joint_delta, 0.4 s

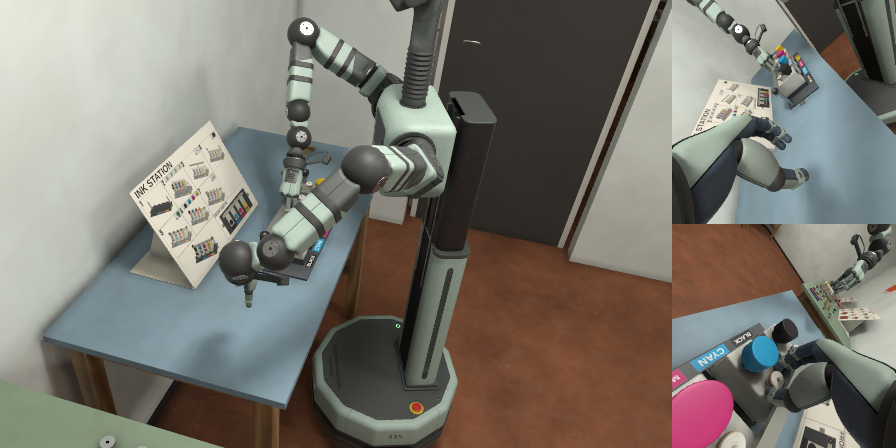R joints 124 17 39 130 7 11 -68, 348 7 933, 0 0 -100, 26 97 0, 20, tips 12 22 104, 19 55 105, 5 55 106, -9 36 46. L joints 137 44 -15 72 -35 -73 -98, 454 429 1011, 0 0 -100, 0 100 0, 39, tips 13 -14 105, 20 -65 105, 5 -65 105, -8 -34 56. Torso joints 760. Base. Camera 399 1325 1864, -11 -80 -59, -99 8 7

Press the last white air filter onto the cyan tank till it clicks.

R537507511511510477525510t501496500i500506500m500506500r500497508 L501500499501500500500499t500500500i500500500m500500500r500500500 B500500500
